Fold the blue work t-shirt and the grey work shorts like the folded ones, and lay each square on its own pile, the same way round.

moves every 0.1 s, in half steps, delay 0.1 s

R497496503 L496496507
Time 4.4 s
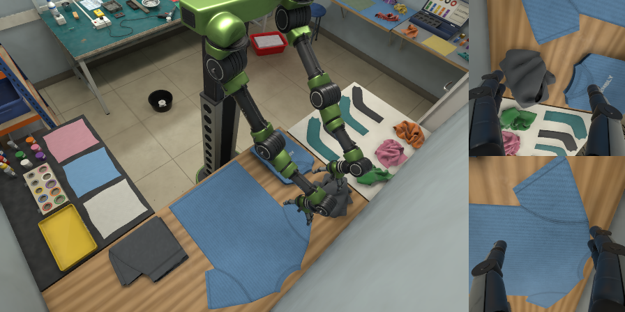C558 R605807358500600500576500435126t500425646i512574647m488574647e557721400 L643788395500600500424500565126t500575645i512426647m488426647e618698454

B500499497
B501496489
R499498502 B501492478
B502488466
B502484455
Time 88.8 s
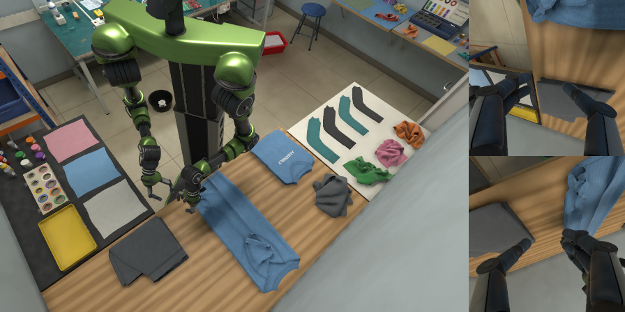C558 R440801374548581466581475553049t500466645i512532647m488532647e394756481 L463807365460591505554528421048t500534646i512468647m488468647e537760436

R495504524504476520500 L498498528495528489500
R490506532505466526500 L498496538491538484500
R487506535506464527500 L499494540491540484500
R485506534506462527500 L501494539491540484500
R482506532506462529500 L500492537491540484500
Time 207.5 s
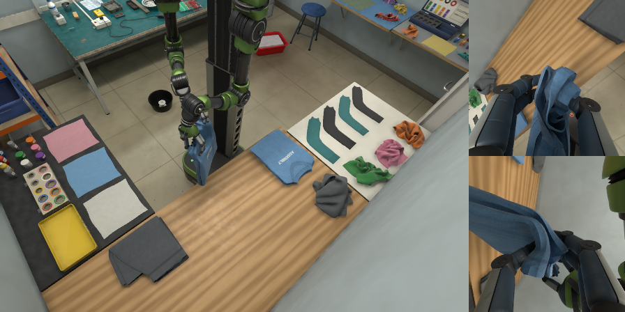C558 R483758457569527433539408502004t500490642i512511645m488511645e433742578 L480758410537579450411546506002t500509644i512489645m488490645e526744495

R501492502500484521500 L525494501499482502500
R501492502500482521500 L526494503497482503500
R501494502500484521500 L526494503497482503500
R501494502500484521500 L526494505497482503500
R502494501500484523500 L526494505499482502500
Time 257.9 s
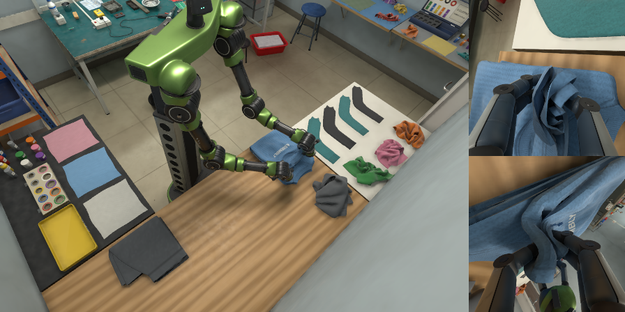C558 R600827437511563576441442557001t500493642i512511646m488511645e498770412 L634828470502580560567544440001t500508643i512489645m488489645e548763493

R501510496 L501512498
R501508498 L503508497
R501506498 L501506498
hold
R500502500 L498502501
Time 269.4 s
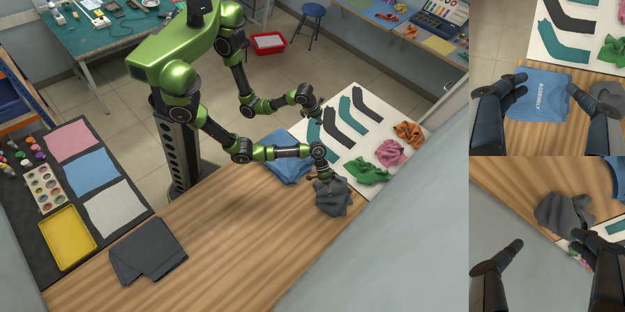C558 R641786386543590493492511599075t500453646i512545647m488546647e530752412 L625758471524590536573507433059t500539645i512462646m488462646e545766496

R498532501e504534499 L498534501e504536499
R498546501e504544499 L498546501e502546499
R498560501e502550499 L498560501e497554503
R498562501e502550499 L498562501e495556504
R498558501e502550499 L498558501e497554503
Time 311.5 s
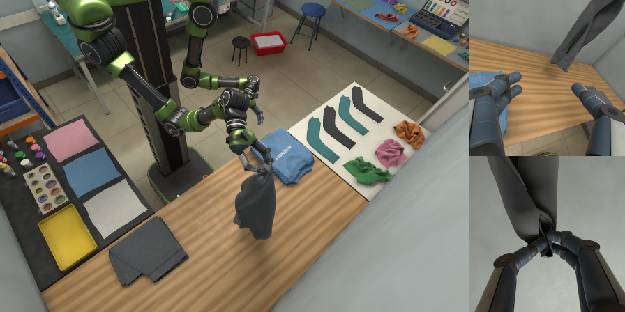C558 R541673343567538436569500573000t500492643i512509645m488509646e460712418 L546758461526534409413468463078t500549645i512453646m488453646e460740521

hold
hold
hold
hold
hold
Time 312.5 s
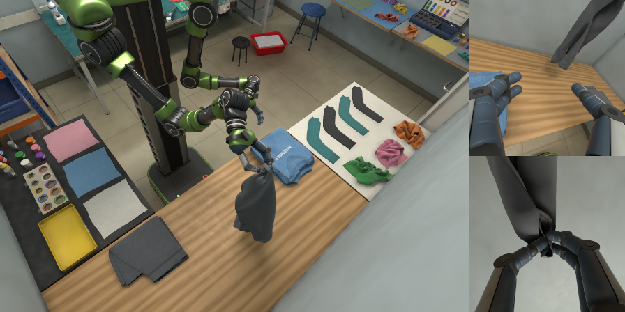C558 R541673343567538436569500573000t500492643i512509645m488509646e460712418 L546758461526534409413468463078t500549645i512453646m488453646e460740521

hold
hold
hold
hold
hold
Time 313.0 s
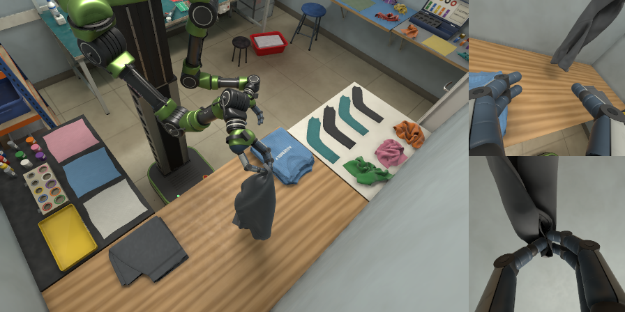C558 R541673343567538436569500573000t500492643i512509645m488509646e460712418 L546758461526534409413468463078t500549645i512453646m488453646e460740521

hold
hold
hold
hold
hold
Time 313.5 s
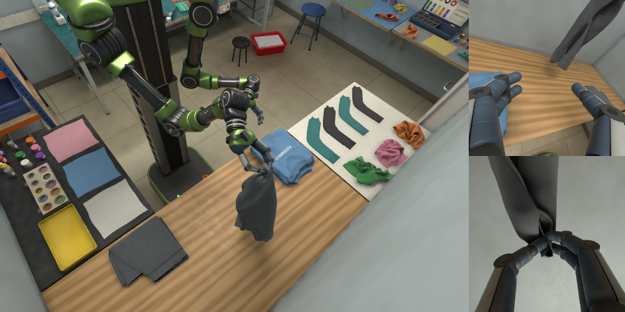C558 R541673343567538436569500573000t500492643i512509645m488509646e460712418 L546758461526534409413468463078t500549645i512453646m488453646e460740521

hold
hold
hold
hold
hold
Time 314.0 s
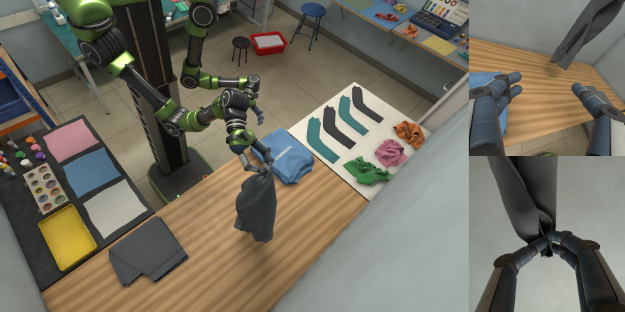C558 R541673343567538436569500573000t500492643i512509645m488509646e460712418 L546758461526534409413468463078t500549645i512453646m488453646e460740521

hold
hold
hold
hold
hold
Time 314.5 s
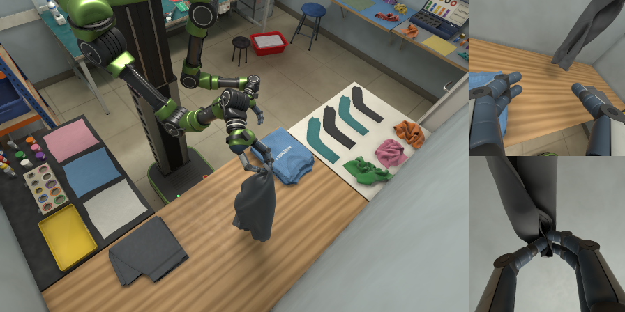C558 R541673343567538436569500573000t500492643i512509645m488509646e460712418 L546758461526534409413468463078t500549645i512453646m488453646e460740521

hold
hold
hold
hold
hold
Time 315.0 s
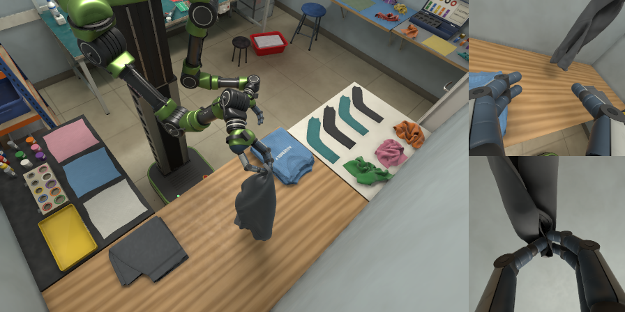C558 R541673343567538436569500573000t500492643i512509645m488509646e460712418 L546758461526534409413468463078t500549645i512453646m488453646e460740521

hold
hold
hold
hold
hold
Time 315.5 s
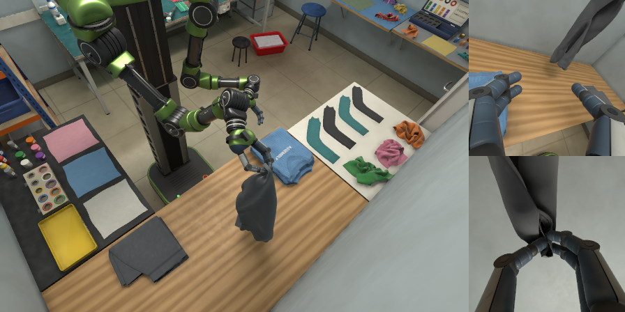C558 R541673343567538436569500573000t500492643i512509645m488509646e460712418 L546758461526534409413468463078t500549645i512453646m488453646e460740521

hold
hold
hold
hold
hold
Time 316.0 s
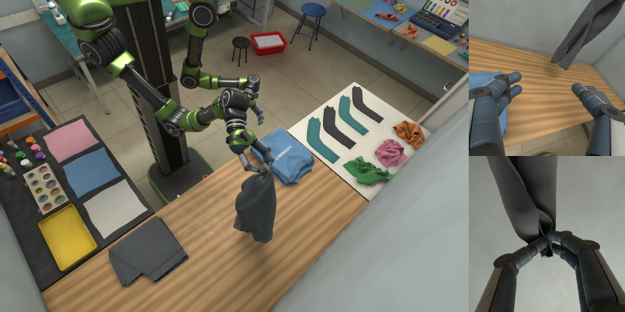C558 R541673343567538436569500573000t500492643i512509645m488509646e460712418 L546758461526534409413468463078t500549645i512453646m488453646e460740521

hold
hold
hold
hold
hold
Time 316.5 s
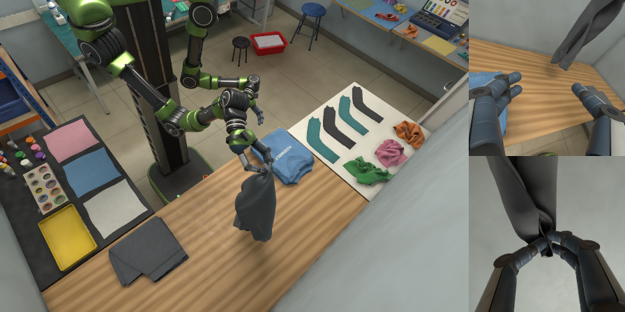C558 R541673343567538436569500573000t500492643i512509645m488509646e460712418 L546758461526534409413468463078t500549645i512453646m488453646e460740521

hold
hold
hold
hold
hold
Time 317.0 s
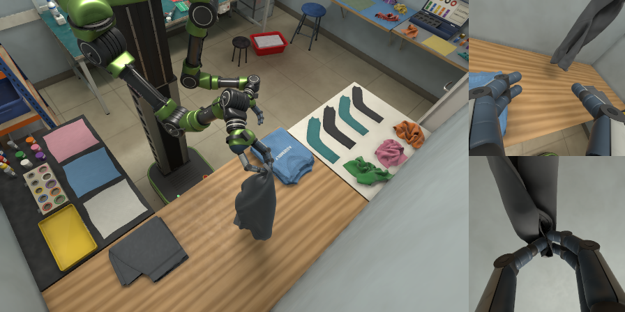C558 R541673343567538436569500573000t500492643i512509645m488509646e460712418 L546758461526534409413468463078t500549645i512453646m488453646e460740521

hold
hold
hold
hold
hold
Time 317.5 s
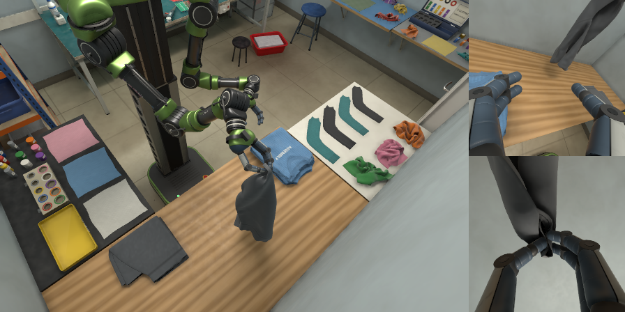C558 R541673343567538436569500573000t500492643i512509645m488509646e460712418 L546758461526534409413468463078t500549645i512453646m488453646e460740521

hold
hold
hold
hold
hold
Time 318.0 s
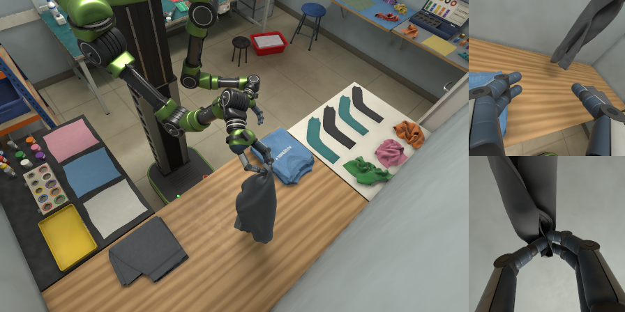C558 R541673343567538436569500573000t500492643i512509645m488509646e460712418 L546758461526534409413468463078t500549645i512453646m488453646e460740521

hold
hold
hold
hold
hold
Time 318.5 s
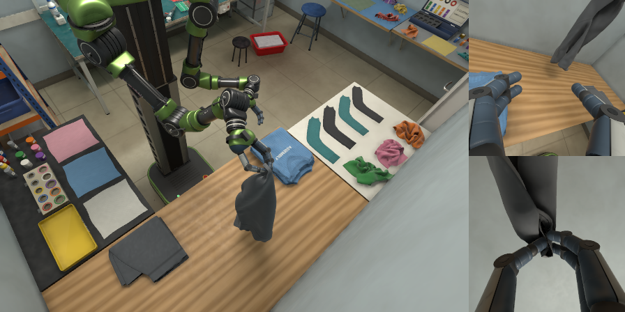C558 R541673343567538436569500573000t500492643i512509645m488509646e460712418 L546758461526534409413468463078t500549645i512453646m488453646e460740521

hold
hold
hold
hold
hold
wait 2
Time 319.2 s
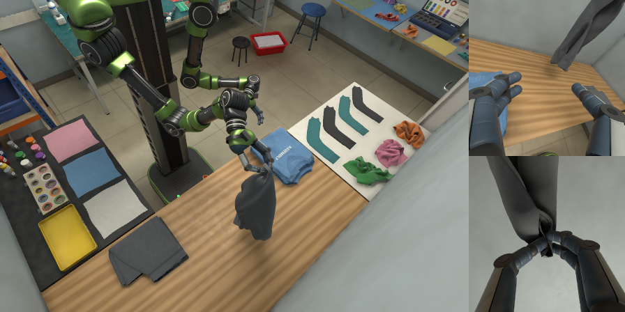C558 R541673343567538436569500573000t500492643i512509645m488509646e460712418 L546758461526534409413468463078t500549645i512453646m488453646e460740521

hold
hold
hold
hold
hold
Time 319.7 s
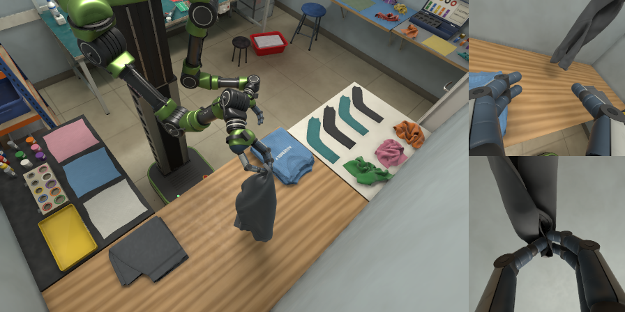C558 R541673343567538436569500573000t500492643i512509645m488509646e460712418 L546758461526534409413468463078t500549645i512453646m488453646e460740521

hold
hold
hold
hold
hold
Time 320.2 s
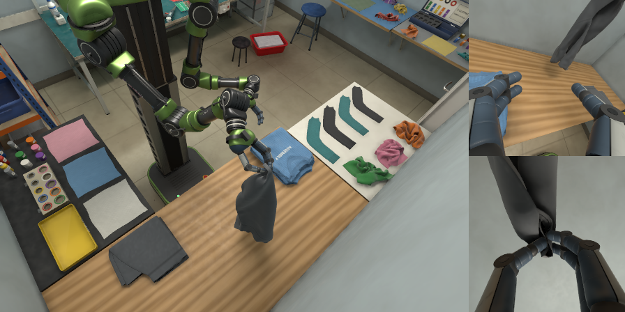C558 R541673343567538436569500573000t500492643i512509645m488509646e460712418 L546758461526534409413468463078t500549645i512453646m488453646e460740521

hold
hold
hold
hold
hold
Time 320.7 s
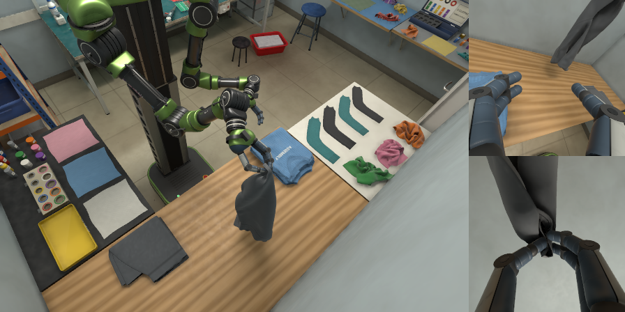C558 R541673343567538436569500573000t500492643i512509645m488509646e460712418 L546758461526534409413468463078t500549645i512453646m488453646e460740521

hold
hold
hold
hold
hold
hold
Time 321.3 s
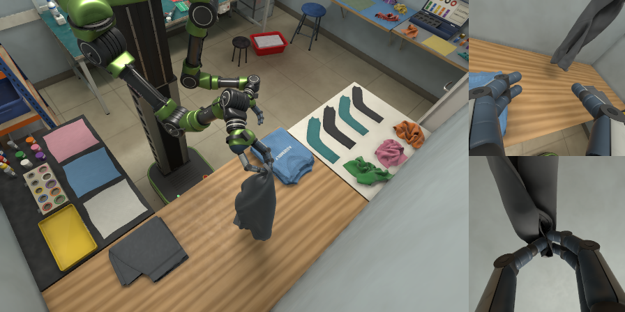C558 R541673343567538436569500573000t500492643i512509645m488509646e460712418 L546758461526534409413468463078t500549645i512453646m488453646e460740521

hold
hold
hold
hold
hold
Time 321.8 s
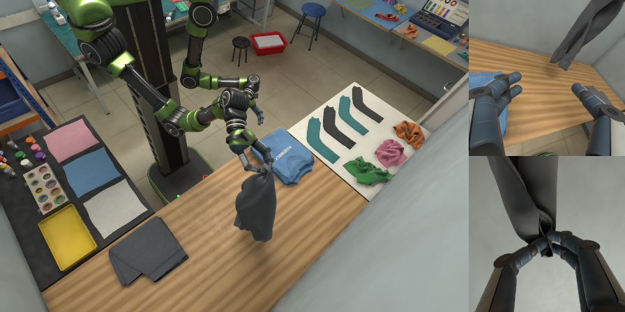C558 R541673343567538436569500573000t500492643i512509645m488509646e460712418 L546758461526534409413468463078t500549645i512453646m488453646e460740521

hold
hold
hold
hold
hold
hold
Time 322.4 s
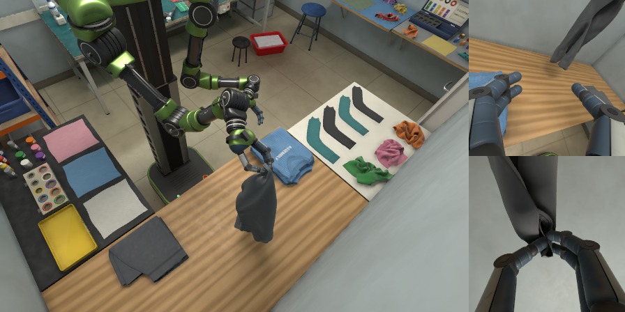C558 R541673343567538436569500573000t500492643i512509645m488509646e460712418 L546758461526534409413468463078t500549645i512453646m488453646e460740521

hold
hold
hold
hold
hold
